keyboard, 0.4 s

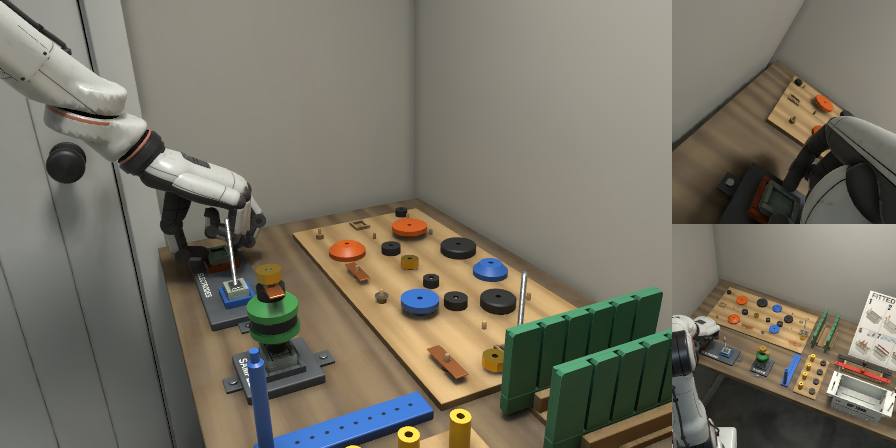R -195 356 754, 1 100 3, 93 -2 36, 16, tips 24 40 154, 25 91 156, 9 64 89, -14 61 79, -32 59 72. Camera 1228, -2 38 93, 100 5 0

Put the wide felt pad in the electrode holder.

> z7 thumb -1 -4 0 index -1 4 0 ring -1 0 0
